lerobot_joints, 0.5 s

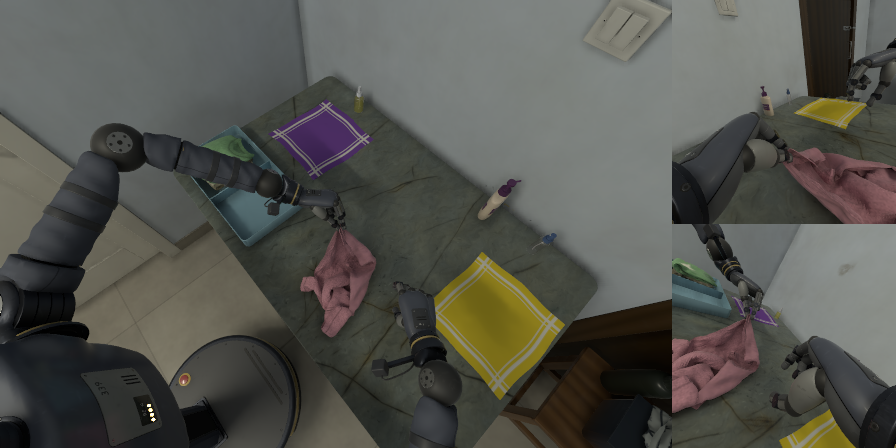R joints 67 53 -70 88 112 -36 -33, 623 -169 145, 16 40 -90, 60 68 41, 24, tips 15 20 124, 15 74 125, 6 43 74, -10 40 66, -21 39 59. L joints 105 32 -138 82 60 19 75, 653 72 128, 6 -61 -79, -82 42 -39, 0, tips 15 -44 125, 16 -57 127, 6 -45 64, -10 -43 56, -22 -42 51. Torso joints 603. Base. Camera 422 -203 876, 27 34 -90, 76 -65 -2
{"right_j1.pos": 67.2, "right_j2.pos": 53.3, "right_j3.pos": -70.3, "right_j4.pos": 88.4, "right_j5.pos": 112.3, "right_j6.pos": -36.5, "right_j7.pos": -33.0, "right_grip.pos": 25, "right_thumb_x.pos": 14.5, "right_thumb_y.pos": 19.6, "right_thumb_z.pos": 124.3, "right_index_x.pos": 15.0, "right_index_y.pos": 73.8, "right_index_z.pos": 125.3, "right_middle_x.pos": 6.4, "right_middle_y.pos": 43.3, "right_middle_z.pos": 73.8, "right_ring_x.pos": -9.7, "right_ring_y.pos": 40.0, "right_ring_z.pos": 66.0, "right_little_x.pos": -21.4, "right_little_y.pos": 38.7, "right_little_z.pos": 59.5, "left_j1.pos": 104.7, "left_j2.pos": 31.8, "left_j3.pos": -137.8, "left_j4.pos": 82.2, "left_j5.pos": 60.4, "left_j6.pos": 19.1, "left_j7.pos": 74.7, "left_grip.pos": 0, "left_thumb_x.pos": 14.7, "left_thumb_y.pos": -43.9, "left_thumb_z.pos": 125.2, "left_index_x.pos": 15.9, "left_index_y.pos": -56.9, "left_index_z.pos": 126.9, "left_middle_x.pos": 6.4, "left_middle_y.pos": -44.7, "left_middle_z.pos": 63.7, "left_ring_x.pos": -10.2, "left_ring_y.pos": -42.9, "left_ring_z.pos": 56.0, "left_little_x.pos": -22.0, "left_little_y.pos": -42.0, "left_little_z.pos": 50.9, "t1.pos": 603.0, "forward.pos": 0.0, "left.pos": 0.0, "turn_left.pos": 0.0}

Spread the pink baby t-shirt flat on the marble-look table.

{"right_j1.pos": 68.1, "right_j2.pos": 56.9, "right_j3.pos": -72.0, "right_j4.pos": 93.2, "right_j5.pos": 108.2, "right_j6.pos": -32.3, "right_j7.pos": -25.9, "right_grip.pos": 25, "right_thumb_x.pos": 14.6, "right_thumb_y.pos": 19.4, "right_thumb_z.pos": 124.3, "right_index_x.pos": 14.8, "right_index_y.pos": 73.9, "right_index_z.pos": 125.7, "right_middle_x.pos": 6.4, "right_middle_y.pos": 43.3, "right_middle_z.pos": 73.9, "right_ring_x.pos": -9.7, "right_ring_y.pos": 40.0, "right_ring_z.pos": 66.1, "right_little_x.pos": -21.1, "right_little_y.pos": 38.8, "right_little_z.pos": 59.2, "left_j1.pos": 106.2, "left_j2.pos": 30.3, "left_j3.pos": -142.6, "left_j4.pos": 77.4, "left_j5.pos": 53.1, "left_j6.pos": 25.1, "left_j7.pos": 89.1, "left_grip.pos": 0, "left_thumb_x.pos": 21.4, "left_thumb_y.pos": -90.6, "left_thumb_z.pos": 98.2, "left_index_x.pos": 26.0, "left_index_y.pos": -10.6, "left_index_z.pos": 97.5, "left_middle_x.pos": 6.4, "left_middle_y.pos": -44.5, "left_middle_z.pos": 63.2, "left_ring_x.pos": -10.6, "left_ring_y.pos": -42.7, "left_ring_z.pos": 55.4, "left_little_x.pos": -21.6, "left_little_y.pos": -42.0, "left_little_z.pos": 50.8, "t1.pos": 603.2, "forward.pos": -0.1, "left.pos": 0.0, "turn_left.pos": 0.0}
